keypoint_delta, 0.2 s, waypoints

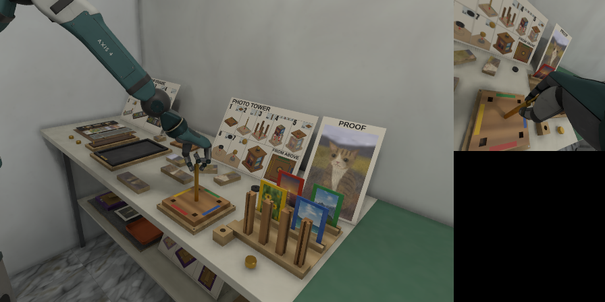R -73 384 772, -2 100 6, 97 1 24, 5, tips 15 33 124, 15 62 125, 7 43 74. Base. Camera 535, 2 39 92, 100 -5 0

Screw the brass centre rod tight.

R500500500505500501496500499t500499500i500495500m500500500 B500500500
